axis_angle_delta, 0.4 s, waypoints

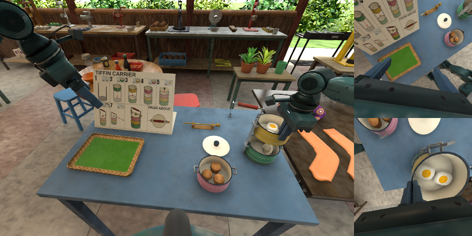R 482 -366 997, -1 0 -100, 100 -7 -1, 4. L 502 255 1152, 23 -31 -92, -77 -64 1, 109. Base. Head 0 40. Camera 115 0 1388, 77 0 -64, 0 -100 0

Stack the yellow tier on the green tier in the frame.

right position: -0.1 0.0 -5.5; rotation: -0.15 -0.99 0.00 0.3; gripper: 0.0
left position: 0.0 0.0 0.0
base: 0.0 0.0 0.0
head: 0.1 0.0
